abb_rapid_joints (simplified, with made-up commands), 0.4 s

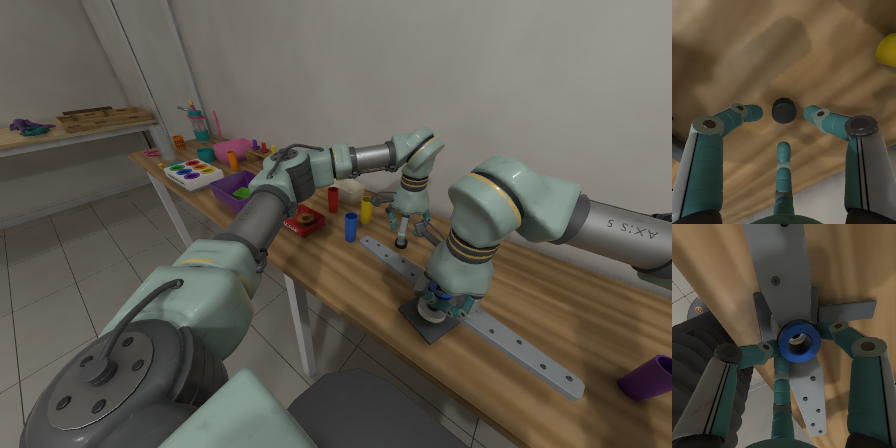R joints 99 4 -83 104 -125 117 -65, 411 70 942, 11 2 -99, 58 -81 5, 27, tips 0 -11 143, 43 22 147, -5 0 141. L joints 94 35 -86 79 -129 115 82, 596 233 909, 7 0 -100, 24 97 2, 54, tips 0 34 146, 31 -18 146, -30 -17 147. Torso joints 263. Base. Camera 93 58 1313, 61 51 -60, 64 -77 0
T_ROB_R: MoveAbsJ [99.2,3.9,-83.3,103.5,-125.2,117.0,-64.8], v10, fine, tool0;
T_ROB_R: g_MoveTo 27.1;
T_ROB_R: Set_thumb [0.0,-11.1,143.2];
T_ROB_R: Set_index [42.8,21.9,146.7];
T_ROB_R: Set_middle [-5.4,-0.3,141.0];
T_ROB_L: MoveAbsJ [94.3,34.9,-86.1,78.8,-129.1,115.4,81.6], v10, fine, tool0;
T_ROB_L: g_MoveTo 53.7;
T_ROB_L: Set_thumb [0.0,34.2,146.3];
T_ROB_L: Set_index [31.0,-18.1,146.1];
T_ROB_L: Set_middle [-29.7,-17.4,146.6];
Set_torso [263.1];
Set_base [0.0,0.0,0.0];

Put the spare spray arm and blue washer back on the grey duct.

T_ROB_R: MoveAbsJ [98.3,3.9,-83.8,103.9,-125.9,116.4,-64.2], v30, fine, tool0;
T_ROB_R: g_MoveTo 12.2;
T_ROB_R: Set_thumb [0.0,3.6,134.4];
T_ROB_R: Set_index [7.2,-1.9,132.8];
T_ROB_R: Set_middle [12.1,-4.6,129.0];
T_ROB_L: MoveAbsJ [91.3,33.0,-87.1,74.1,-128.0,114.4,79.4], v80, fine, tool0;
T_ROB_L: g_MoveTo 39.2;
T_ROB_L: Set_thumb [0.0,25.5,144.4];
T_ROB_L: Set_index [21.0,-12.1,143.3];
T_ROB_L: Set_middle [-19.2,-11.0,143.5];
Set_base [0.0,0.2,0.0];
